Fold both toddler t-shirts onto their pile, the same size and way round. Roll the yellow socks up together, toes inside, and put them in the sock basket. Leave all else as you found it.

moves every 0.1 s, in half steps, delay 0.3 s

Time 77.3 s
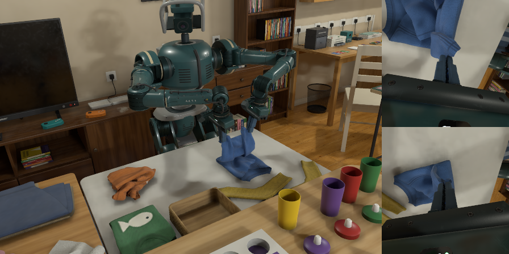C525 R527657538505597523451482585003e449600534 L557657556478597508456482588002e605593618

R517536470503500502500 L518536469503502502500
R516538472504500501500 L514538473505502504500
R513538475504500501500 L513538475506500502500
R512536479503500502500 L511538478504500501500
R511536481503498502500e533510512 L510534480503500502500
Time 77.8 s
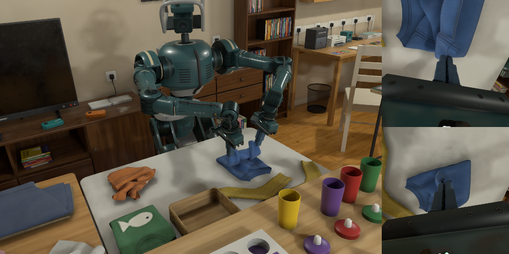C525 R532667528502596528450477584003e459606536 L562667547475596513457477587002e599600611

R510536483503498502500 L509534484503500502500
R508532486503500502500 L508534486
R505530489503500502500 L505530489503502500500
R505518494 L505518494
R501506498
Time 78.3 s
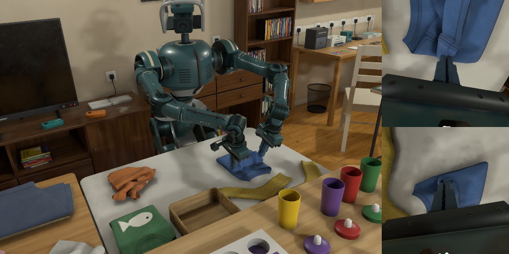C525 R534676524500595531450473582003e468610539 L564676542474595516458474587002e593606606

hold
hold
hold
hold
R500500500
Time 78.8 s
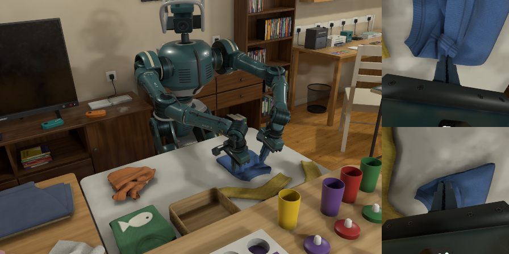C525 R535678523500595532450472582003e470611540 L565678542474595517458473587002e591607605

L500498500
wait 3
R502500497487502493513 L502500497489498495514
R506498492478506486500 L504500491478494489500
R505496489478506486500 L505498489477494488500
R508500489481504489500 L505500486480496490500
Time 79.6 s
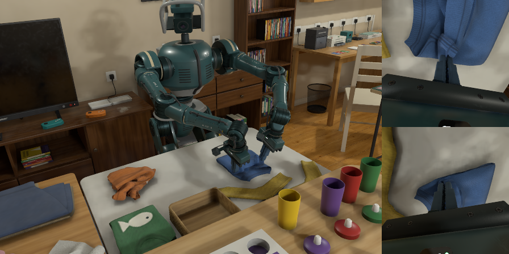C525 R535678523503597526450479584012e468611540 L565678541477597511457479588010e592607606

R511502485483502490500 L507502483481498491500
R510504483483502490500 L510502483484498491500
R511504481483504490500 L510504480484496491500
R511504481484504491500 L510504480483496490500
R512504479486502492500 L512504479486498492500e501492498
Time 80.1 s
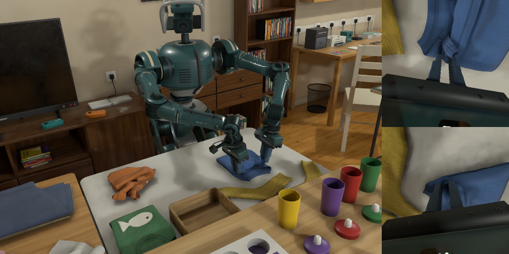C525 R537678519514599508452500588016e460610537 L567678537486599493453499588017e597604610

R512504479489502495500 L512504479489498495500
R512506479492502494500 L511506478491498496500
R515506479494500495500e510496503 L511506478492498497500
R515504479492500497500 L512504477495500496500
R516502477494502498500 L512504477495500496500
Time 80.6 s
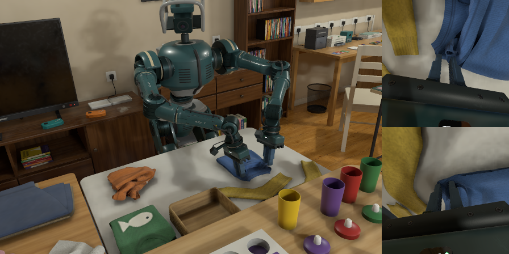C525 R540679514519598497455511588016e459610537 L570679532491598482451511586016e598604610

R514504478497502498500 L509504477
R512502479 L511502478497498498500
R509498484498504499500 L509498484
R504492491500508500500 L510494493500500500500
R496476495503512502500 L517480500
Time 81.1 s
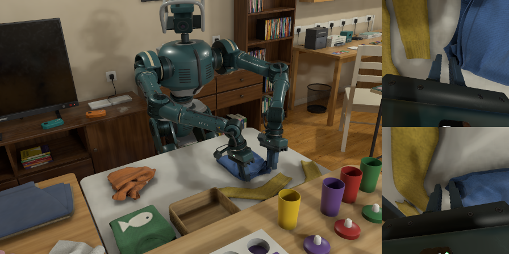C525 R544680508521597493456516588016e464610538 L573680526494597478450516585016e595605607

R490460497505516504500 L524468508502500501500
R486454499505518504500 L529462514503500502500
R484458501505518504509 L533462516503502502504
R488468503505522506500 L533468519505502504500
R488476506505524506513 L529476521505502504508
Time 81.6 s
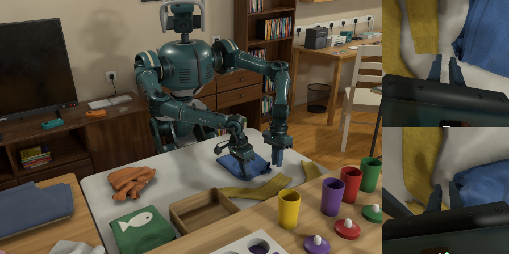C525 R543673507519598493466513593016e464607537 L578674526493598479450515586016e597602609

R489480509505526506500 L528478523505500504500
R486482512504526508509 L529480528506500502505
R485482517504526508500e497482498 L528482533506500502500
R483484520505526506509e491478496 L527482537506502502505
R481486523507526507500e492486497 L528482540505502504500
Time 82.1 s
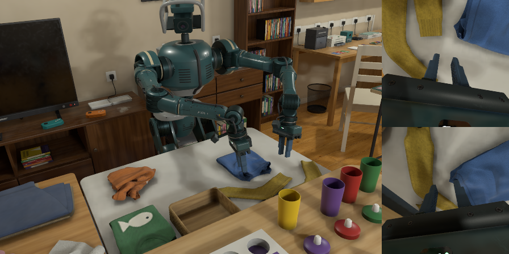C525 R539666509512599494487507599043e463603537 L586667532490598484451510587031e602599614

R480488528507526507510 L528484543505500504504
R480490530505526506500 L528488547508500503500
R479492532505526506510 L528492550508502503505
R478492534505526506500 L530492554505502504500
R480496535505526506500 L528494553505500504500
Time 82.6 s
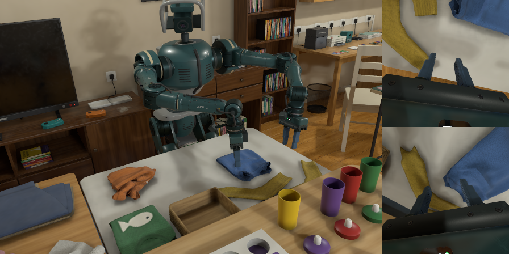C525 R534662516504600497514502599066e460599536 L594662545487599490452503588044e609596623

R486498522504516505500 L518496533
L505498511
hold
hold
R506502509500508500504
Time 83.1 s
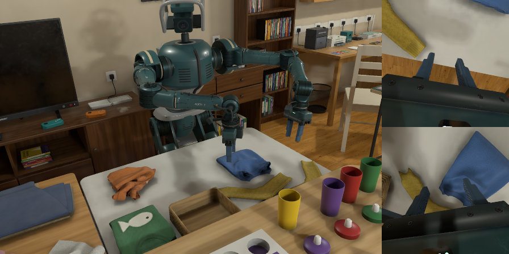C525 R531661522500600500529500596070e457599535 L599661553486599492452500588045e613595632

R510502517500518500510
R512502524500524500500
R514504528500528500507
R518508530502532501500e519498504
R521512532502534501507
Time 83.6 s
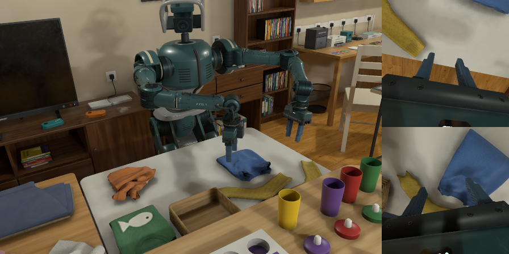C525 R532661525500600500539500592080e458599535 L599661553486599492452500588045e613595632

R521514535500536500500
R520516537500536500500
R520520537500536500500
R521524535500534500509
R523530534500532500500
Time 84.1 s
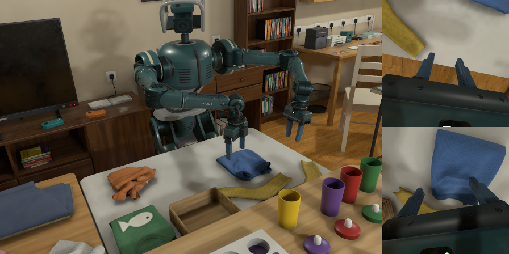C525 R538665535500600500569500573095e463600537 L599661553486599492452500588045e613595632

R519536531500530500500
R517544527500526500500
R514546522500522500500
R509530514
R504510505
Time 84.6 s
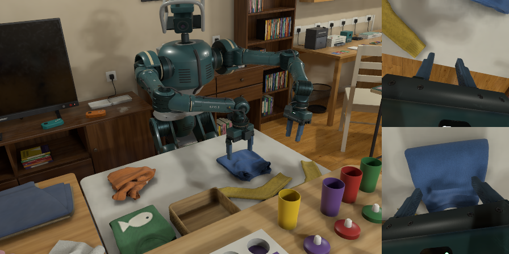C525 R544675543499600500586500551104e470606539 L599661553486599492452500588045e613595632

hold
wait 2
R500502500
R500504500
R500506500500502500500
R500506500
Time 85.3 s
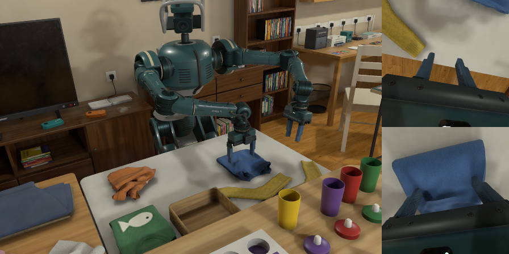C525 R544678544500600500588500548104e471608540 L599661553486599492452500588045e613595632

hold
R500504500
R500506500
R500506500
R500504500
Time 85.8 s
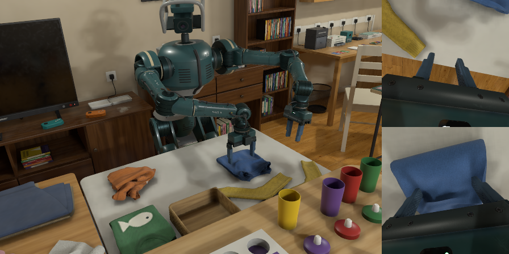C525 R544679544500600500588500547104e471609541 L599661553486599492452500588045e613595632

R500504500
R500506500
hold
hold
hold
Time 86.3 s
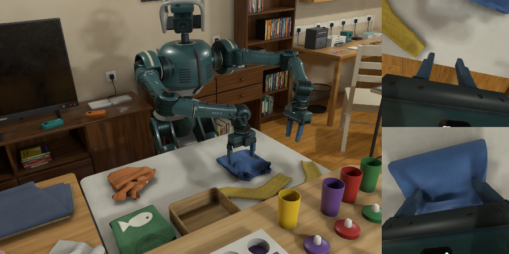C525 R544680544500600500588500547104e471610541 L599661553486599492452500588045e613595632

R500502500500496500500
R500504500500490500500
R500504500500484500500
R500502500500478500500
R500502500500472500500
R500504500500466500500
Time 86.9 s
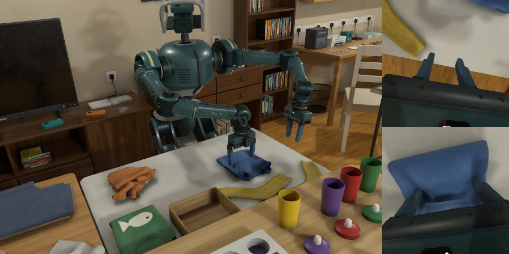C525 R544681544500600500585500553103e471610541 L599661553486599492452500588045e613595632

R498504499500464500500
R498504499501462498500
R500502500501462498500
R500502500500462500500
R500504500500470500500
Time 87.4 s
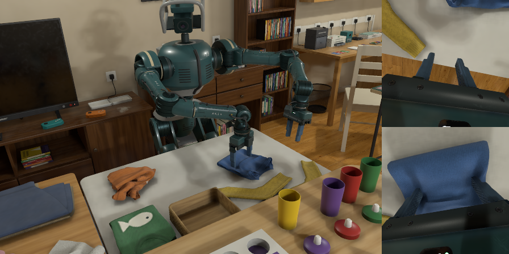C525 R544681544500600500562500579103e471610541 L599661553486599492452500588045e613595632

R500504500
hold
hold
hold
hold
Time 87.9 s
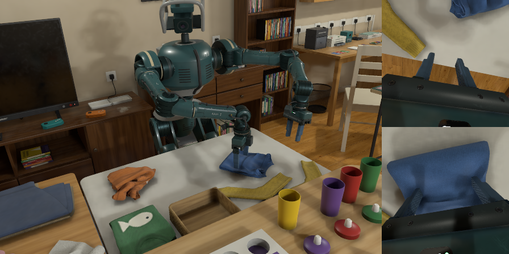C525 R544681544500600500548500588103e471610541 L599661553486599492452500588045e613595632

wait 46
R500502500500496500500
R500504500500490500500
R500504500500480500500
R500504500500470500500
R500502500500462500500
R500504500500452500500
R500504500501446498500
R500504500501444498500
